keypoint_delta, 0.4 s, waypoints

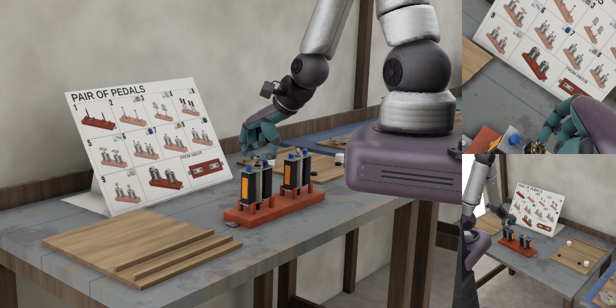R 62 331 1285, -2 100 -4, -74 1 67, 6, tips 17 32 107, 18 61 108, 7 45 62, -10 42 56, -22 42 51. Base. Camera 1261, 0 24 97, 100 -1 0

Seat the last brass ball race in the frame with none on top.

R499509500497499504506499495t500506497i501493497m500500500r500500500l500500500 B500500500
